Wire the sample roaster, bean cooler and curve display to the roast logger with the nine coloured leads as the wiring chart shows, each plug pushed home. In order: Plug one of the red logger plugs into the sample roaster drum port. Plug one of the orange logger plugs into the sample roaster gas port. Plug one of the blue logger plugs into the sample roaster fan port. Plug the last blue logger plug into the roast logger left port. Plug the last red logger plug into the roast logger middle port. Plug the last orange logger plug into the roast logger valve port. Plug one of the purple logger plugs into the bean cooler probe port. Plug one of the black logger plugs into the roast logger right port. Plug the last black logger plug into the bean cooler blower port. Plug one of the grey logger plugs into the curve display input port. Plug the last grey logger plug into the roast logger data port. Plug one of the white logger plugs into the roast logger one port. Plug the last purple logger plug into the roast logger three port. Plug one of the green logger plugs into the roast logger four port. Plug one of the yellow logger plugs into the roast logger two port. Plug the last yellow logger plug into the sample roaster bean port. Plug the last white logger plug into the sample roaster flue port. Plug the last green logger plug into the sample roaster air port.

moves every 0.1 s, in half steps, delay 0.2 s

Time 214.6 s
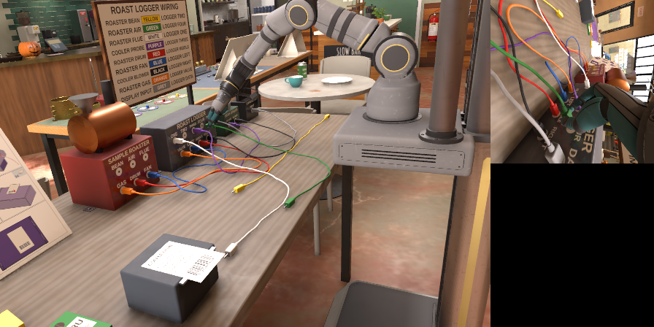C522 R464588561453585521460500408003t513529604i513551605m505538554e539506527

R495498504t500506498m500500501
Rt499508498i501492498
Rt499509497i501491497m501500500
Rt499510497i501490497m500500499
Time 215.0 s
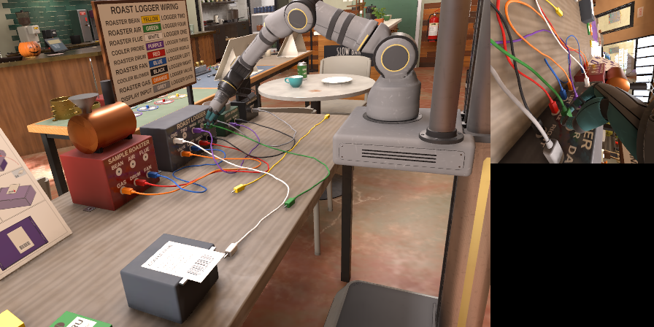C522 R462588561453586521460500408003t514528604i513551605m505538554e539507528

Rt500511496i502488496
R495500504t501519493i504481492
R492500504t502526488i505474487
R490500507t502527488
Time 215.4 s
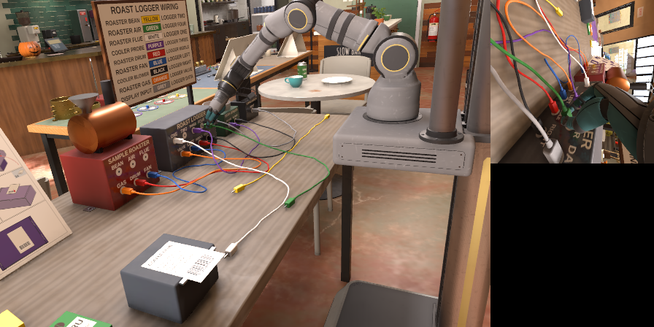C522 R462588561453586521460500408002t513529604i514550605m505538553e539507528

R487500507
R488502509
R488500509m500500499
R487500510
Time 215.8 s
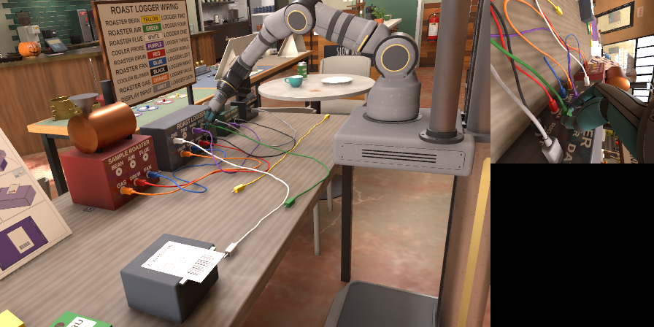C522 R461589562453586521460500408001t514530604i514550605m505538553e538508528

R484500511
R483500512
R482500514
R483502512
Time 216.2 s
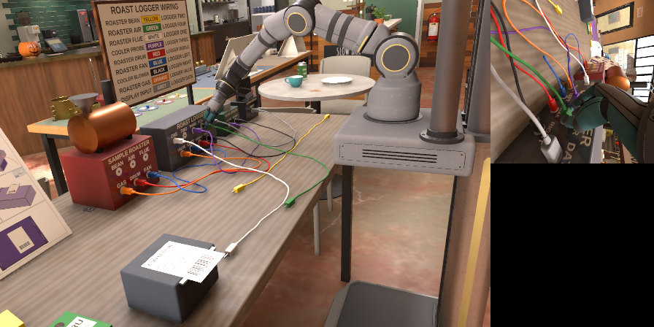C522 R460588562453586520461500408001t515530604i514550605m505538552e538510529

R483500512
hold
R486502515
hold
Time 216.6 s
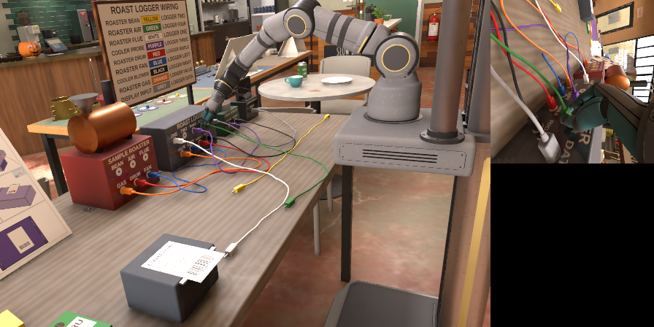C522 R459588562453586520461500408001t517530604i514550605m505537552e537511529

R491502511t499526488
R494502508
hold
hold
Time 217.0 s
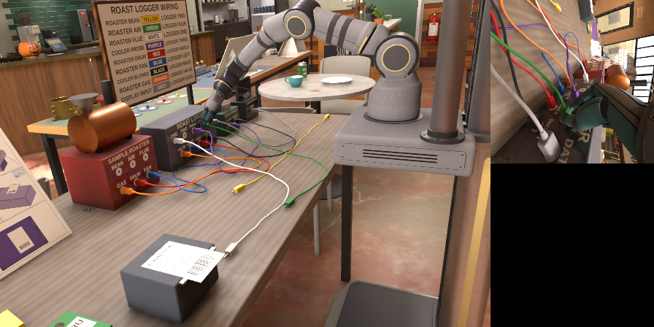C522 R459588563453586520461500408000t518531604i514551605m505537552e537511529

R491502508
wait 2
R492502507t499519492i503479491
Rt500507498i501492498
R494502505t500499500i500501500
R495502504t500499500i501501500
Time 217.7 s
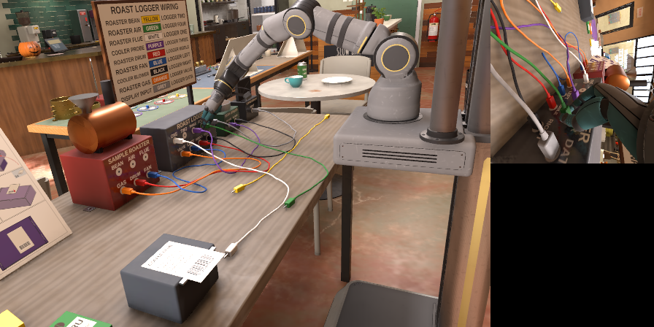C522 R459588563453586520461500408001t518531604i513551605m505537552e537511529

Rt499498500i500501500
R501500498t499498500i500501500
R508486496t499493500i500505500m500500502
R515472494t497491500i500507499m500500505
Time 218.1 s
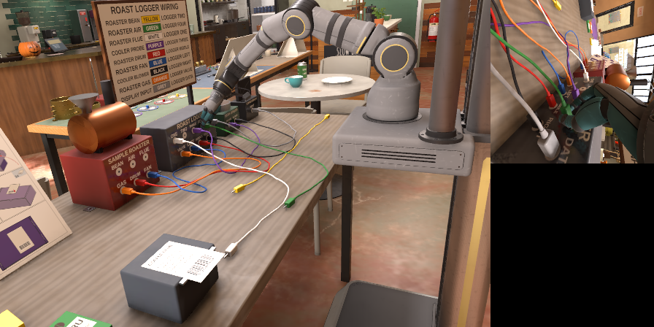C522 R458588563452585521460500408004t518529604i514554606m505537552e537511529

R529450492500502500500t496493500i499504499m500498506
R543440493500506500500i499501500m500499506
R567448508500518500500t497499500m500500505
R585470530500530500500
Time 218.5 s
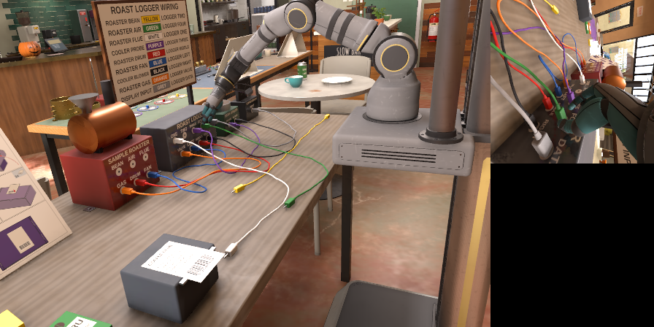C522 R462582562453585522459500409014t515521604i513559605m505536558e540504526

R598492547501540498500m500500502
R602508558503544500500m500500502
R602514561503546500500
R602516561503546500500
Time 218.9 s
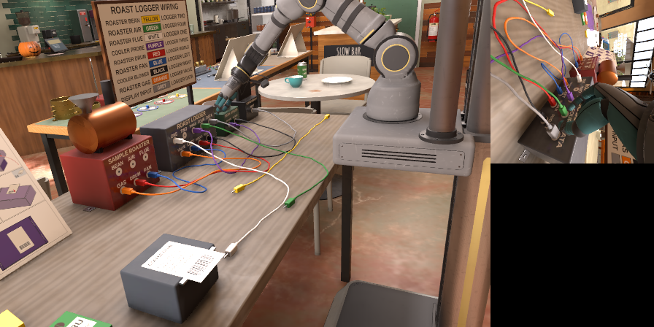C522 R477579568457585531442501419014t513520604i513559606m505536562e548493524

R602516561500546500500
R602516561500548500500
R602516561501548498500
R601516562503548500500
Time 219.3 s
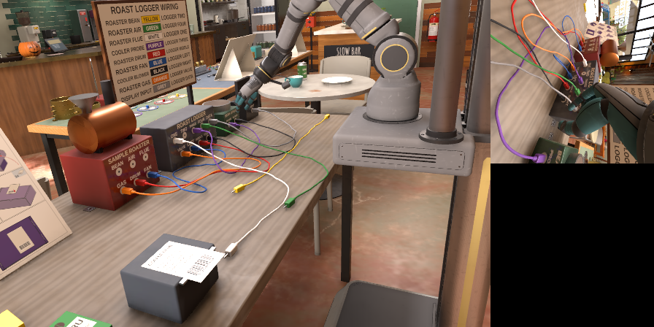C522 R495582579467584542422501437014t513520604i513559606m505536562e554488525

R601516562503548500500
R599518561503548500500
R599516561503548500500e511498511
R599516561502546501500e507502513
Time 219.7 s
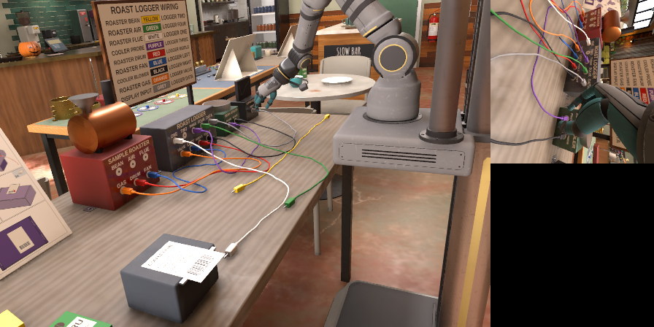C522 R512584589480584551408502461014t513520604i513559606m505536562e558485527

R601516562502546501500e505506516
R601516562502548501500e504508521
R601516562503548500500
R601516562503548500500
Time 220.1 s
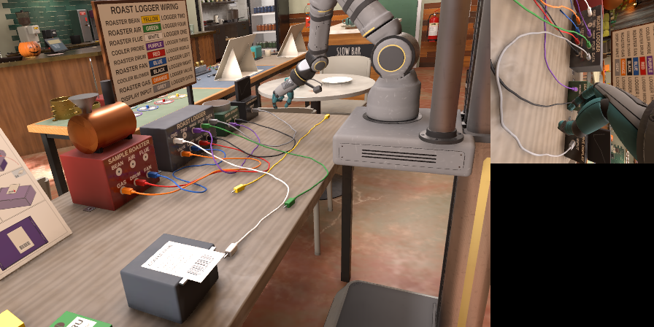C522 R529587600494583555401501487014t513520604i513559606m505536562e559486530

R600516564503546500500
R598516563503546500500
R598516563503546500500
R595514560503546500500
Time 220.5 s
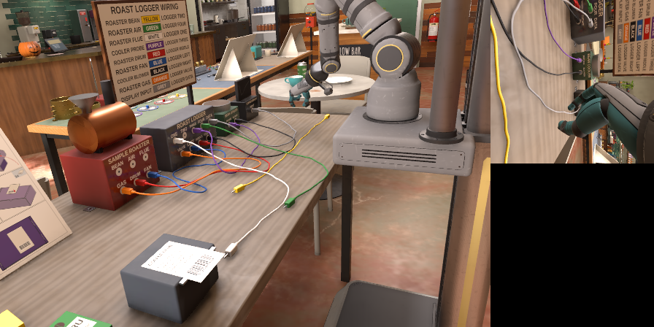C522 R547590610509583556401501515014t513520604i513559606m505536562e559488534

R586512556502542501500
R574512549502536501500
R558510537500528500500
R542506527501520498500
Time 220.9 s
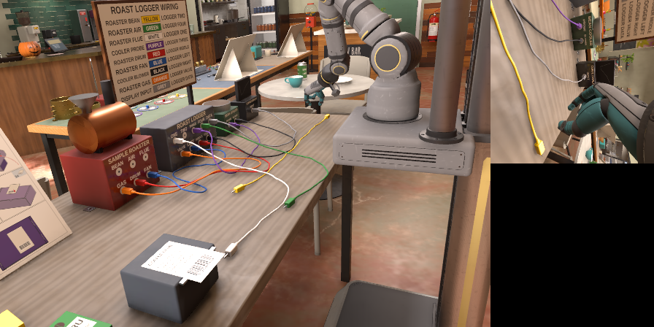C522 R562592620522582552408500538014t513520604i513559606m505536562e560492540

R523502515501512498500
R511500509
hold
hold
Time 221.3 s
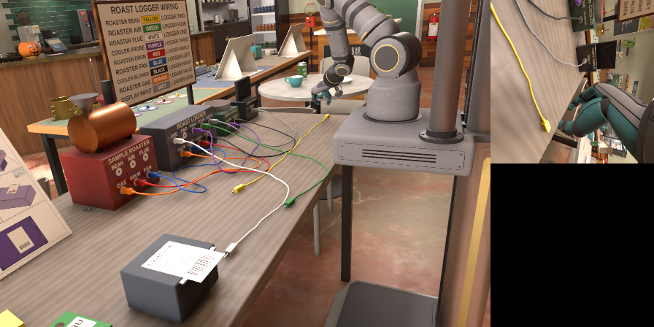C522 R568593623527582551412500547014t513520604i513559606m505536562e560494542

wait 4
R498500499
hold
hold
hold
R504512511500502500500
R509526522
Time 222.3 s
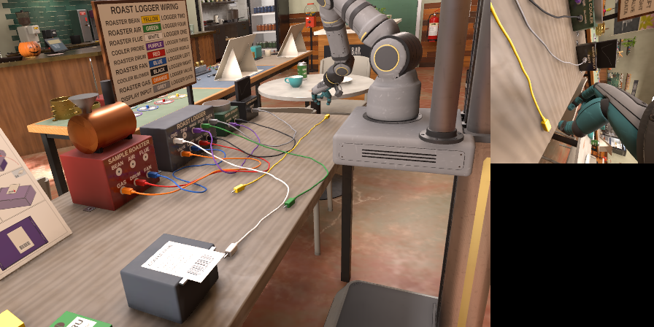C522 R568593623527582551412500547014t513520604i513559606m505536562e560494542

R516546535500504500500
R520556543500506500500e489562547
R520560543e490566546
R518556536
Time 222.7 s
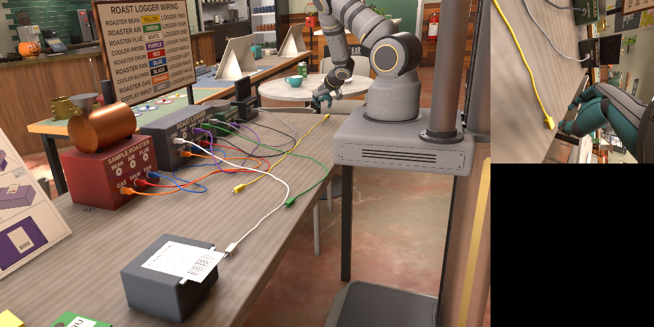C522 R570599628528582550413501549014t513520604i513559606m505536562e559500547

R513548525502502501500
R509538517
R504524511
R502512504500500500500
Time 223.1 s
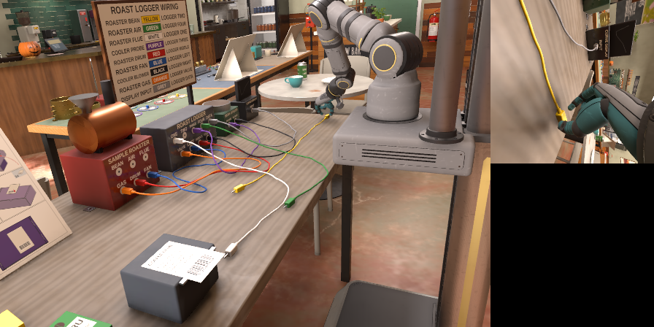C522 R573608633529582550414500550014t513520604i513559606m505536562e558509553

hold
R500500500
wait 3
Rt500502500i500497500
R500500500t500504500i500494500
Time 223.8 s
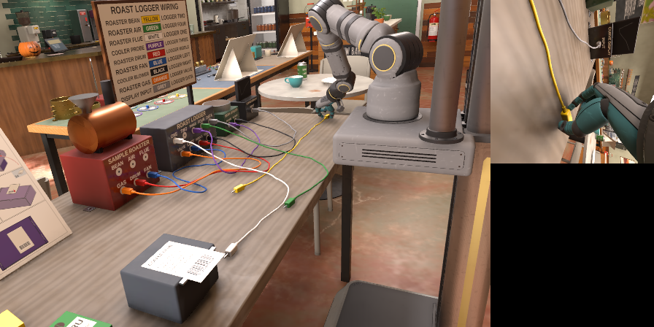C522 R573610633529582550414500550014t513520604i513559606m505536562e559511554

R500502500t500504500
Rt500504500i500494500
Rt499504500i500494500
Ri501494500
R500498500t500504500i501493500
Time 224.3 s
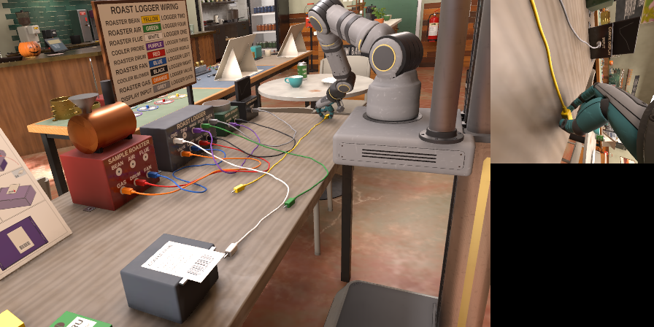C522 R573610633529582550414500550007t513525604i513553606m505536563e559511554

R500494500t501501500i501496499
R500482500t501506498i501491497m500500498
R499464502t501510497i502489496m500500497
R497440498t501507498i501494498
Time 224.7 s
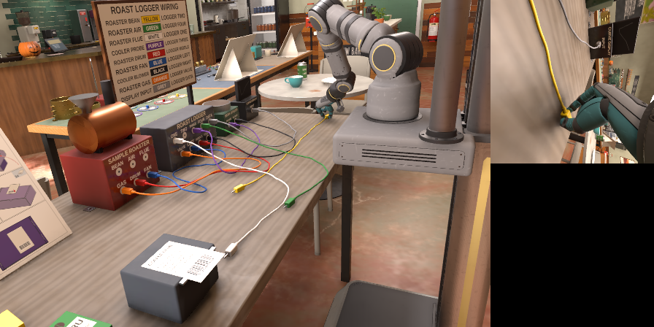C522 R573609633529582550414500550004t513526605i513549606m505536563e559510554

R490422493500496500500t500507498m500500497
R474418475500488500500m500500497
R452424454500478500500t500506498
R430446431500468500500t501506498i501493497m500500497
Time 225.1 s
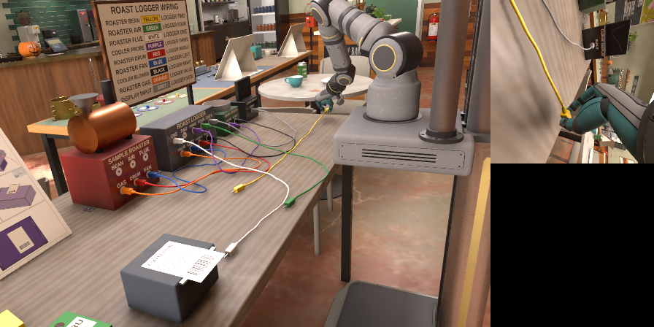C522 R572599633528582550413500549004t513526604i514549606m505537559e561501549

R414466414500462500500t501508498i501492497
R406482405498458499500t501510497i501491496m500500497
R401488402497456500500t501511497i501490496e493466447
R401490402497454500500t501512497i502489496m500500498
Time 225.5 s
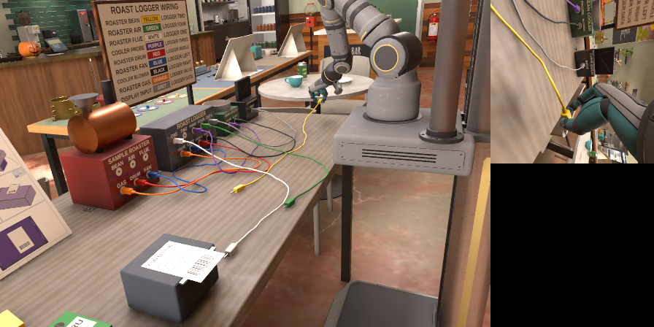C522 R561591622519582555406500533003t513526604i514548605m505537556e561491539

R401492402499454502500t501513496i502487496m500501498
R401490402500454500500
R401490402500454500500i502487495
R403490403500454500500
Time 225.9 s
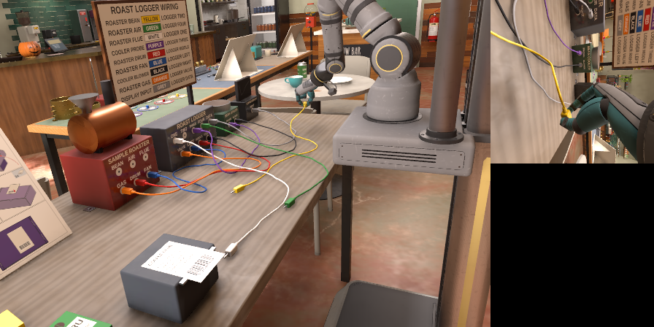C522 R544589605505582557400500508003t513527604i513548606m505537553e560486531

R403490403499454502500t501511496i502488495
R402490405499456502500t502510497i502490496
R402490405498456499500t501509497i501491497
R403490406498456499500t501506499i501495499
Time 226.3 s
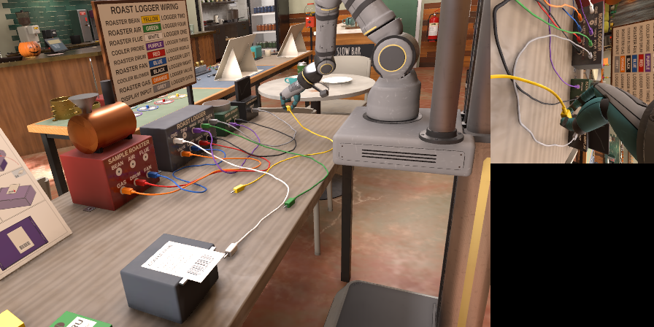C522 R527587589489582557402500482003t513527604i513548605m505538553e561483524

R403490406500454500500m500500501
R403490406499454502500i501494498
R402490405499454502500e482502474
R402490405499456502500
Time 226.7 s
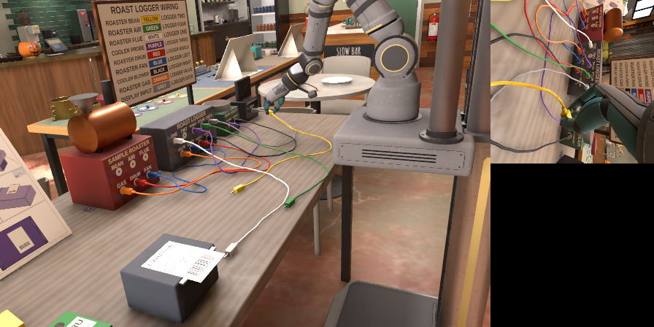C522 R510585573476582552410501457004t513527604i513549606m505538553e561481520

R402490405500456500500
R403490406500456500500
R403488406500454500500
R403488406500454500500
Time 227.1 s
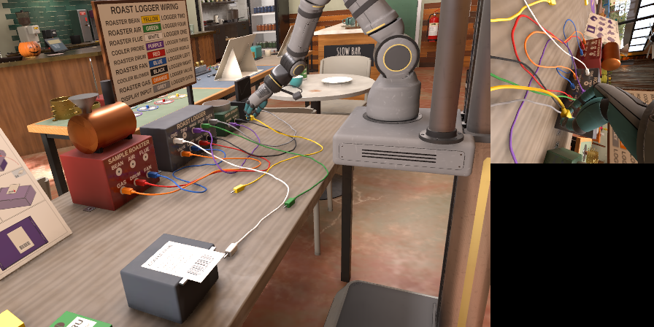C522 R493584556463582544424500436004t513526605i513549606m505538554e557482516

R402490407499456502500
R402494415499458502500t501507498m500500501
R402502427497462500500t501508497i501492497
R410516456500472500500t501507498i501494498
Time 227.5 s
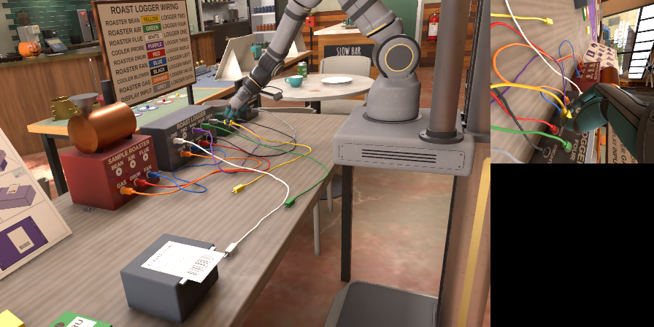C522 R476582540453582533443500418004t513526605i513549606m505538554e552486513

R421530485500482500500t501508498i501492498m500500499
R438534505t501509497i501491497
R456530514t502510497i502489496
R475520513t501512496i502488495m500500499
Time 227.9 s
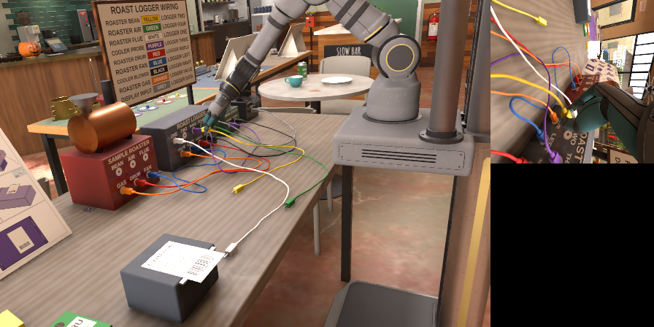C522 R461585533449582525457501410004t513527604i513549606m505538554e543495514

Rt501513496i502487495
Rt501509497i501492497
Rt501506499i501495499
Rm500500501
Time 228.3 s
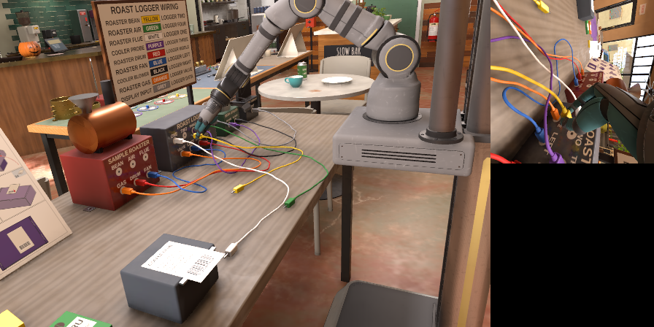C522 R457589534449582525457500410003t513527604i513548605m505538553e540498515

R502498501
hold
R495498504498502499500
R482498507496504495500
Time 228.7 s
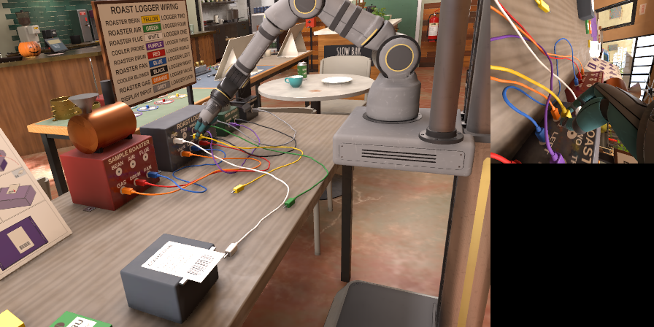C522 R457589534448582525457500410004t513527604i513549606m505538554e540498515

R473498512496504492500
R473498512
R476498512498502496500
R480498510
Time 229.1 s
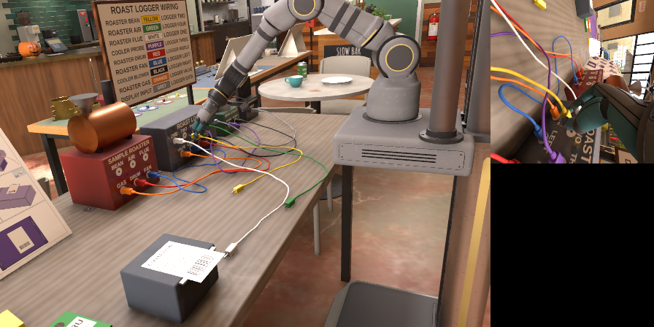C522 R454588536451584524456500410004t513527604i513549606m505538554e538501515

R484498508
hold
Rt500507498i501492497
Rt499508497i501491496
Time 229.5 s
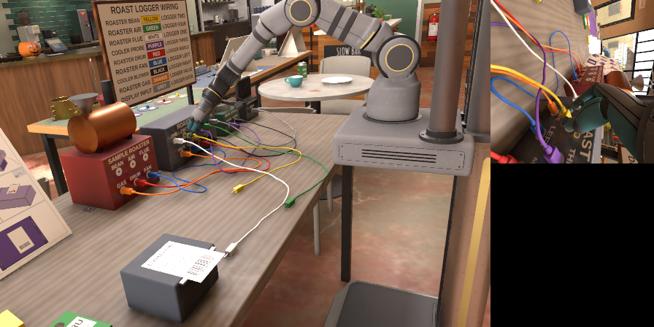C522 R451588537453585524455500411004t514527605i514549606m505538554e537503516

Rt499510497i501490496m500500499
Rt499511496i501489496
Rt499513496i502488496
Rt500516494i503485494
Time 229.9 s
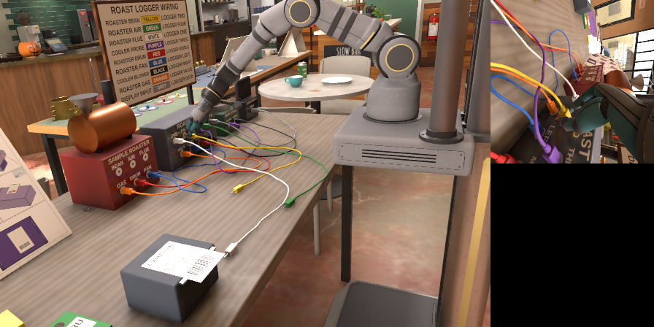C522 R451588537452585524455500411004t514527604i513548605m505538554e537503516

R495498506t501524490i505476489
R493498510t501526488i505474487
R490498510t501526488i504474486
R489500511i505474486
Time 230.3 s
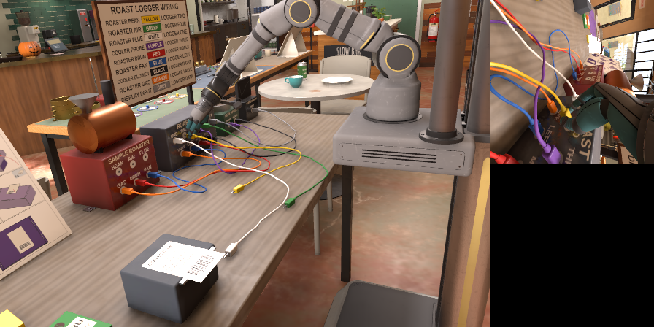C522 R450588537452585524455500411002t514528604i514548605m505538553e537503516

R489500511
R487500513
R486500515
R483500515
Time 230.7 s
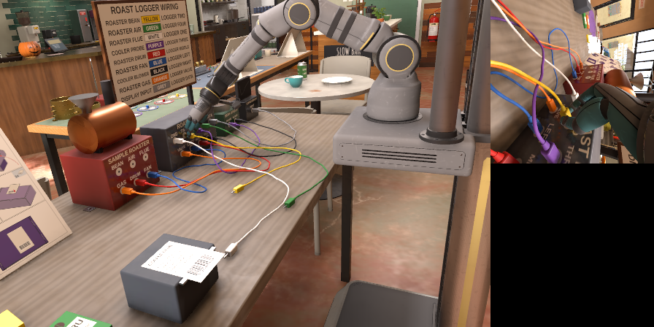C522 R449588538453585524455500411002t515528604i514548605m505538553e536505516

R483500515
R482500514
R485500513
R482500514
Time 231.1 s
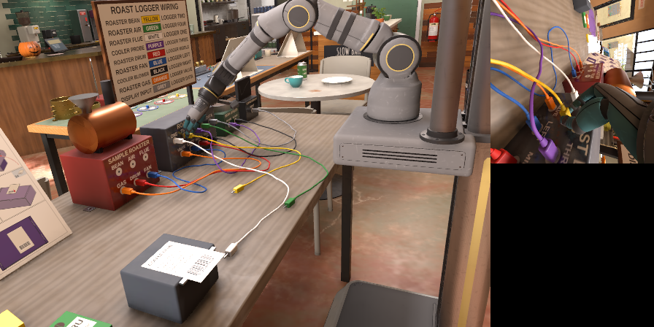C522 R448588538453585523455500410002t515528604i514548605m505538553e535506517

R483500515
R486500515
R490502513
R493502510
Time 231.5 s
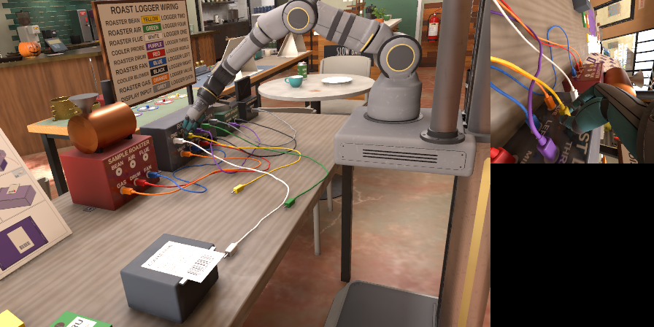C522 R447588539453585523456500410002t518528604i514548605m505538553e535507517

hold
hold
hold
Rt499519492i503479490
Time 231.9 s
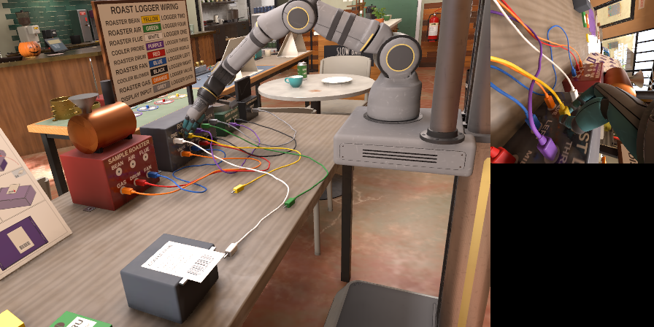C522 R447588539453585523455500410002t518528604i514549606m505538553e535507517

R492500507t500507498i501492497
Rt500499500i500501500
R494502505t500499500i500501500
R496502502t499498500i500501500
R503498500t499498500i500501500
R509486494t498494500i499506499m500500501
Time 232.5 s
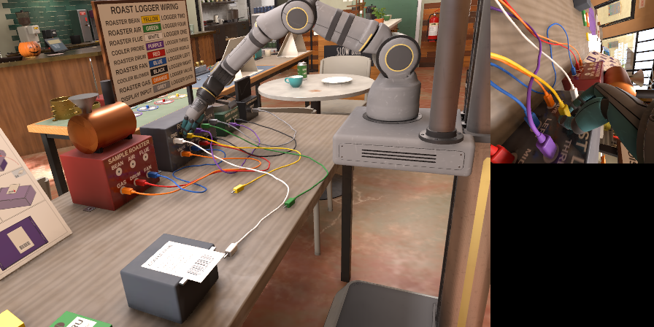C522 R446588539452585524455500411005t518526604i514551606m505538553e535507517

R516470492t497493500i499508499m500499505
R530450490497502500500t496495501i499506500m500500505
R543438493496504499500t497498500i499503500m500500505
R559448512488514499500t498500500m500500505
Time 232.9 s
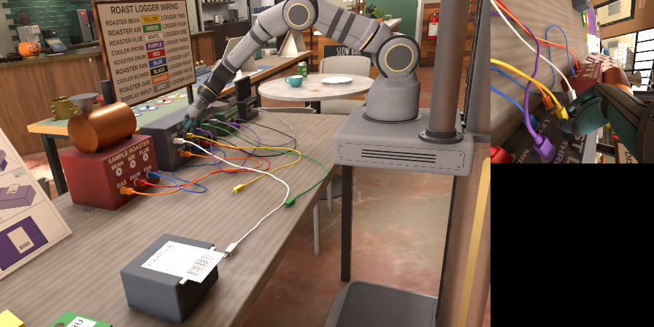C522 R449584538452585524455500411014t515520604i513558605m505537557e537503516

R568468537480524497500m500500502
R575490557474532495500m500500502
R574504564469536494500t499500500m500500502
R575510567469536494500
